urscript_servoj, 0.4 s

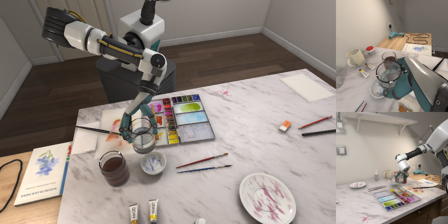R joints 18 128 119 -109 91 -4, 457 -495 108, 56 -41 -71, -59 -81 0, 69, tips 15 6 125, 21 90 125, 4 91 125, -13 87 122, -27 85 110. Torso joints 73. Camera 747 -755 577, -41 58 -70, 84 54 -5
servoj([0.3113, 2.2385, 2.0731, -1.9079, 1.5904, -0.0727])
rq_move(71)
set_thumb([0.015, 0.006, 0.125])
set_index([0.021, 0.090, 0.125])
set_middle([0.004, 0.091, 0.125])
set_ring([-0.013, 0.087, 0.122])
set_little([-0.027, 0.085, 0.110])
set_torso([0.073])

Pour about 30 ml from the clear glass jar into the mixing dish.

servoj([0.3339, 2.2327, 2.0786, -1.9103, 1.6033, -0.0791])
rq_move(111)
set_thumb([0.017, 0.049, 0.115])
set_index([0.020, 0.065, 0.123])
set_middle([0.004, 0.077, 0.124])
set_ring([-0.012, 0.080, 0.121])
set_little([-0.027, 0.087, 0.110])
set_torso([0.072])
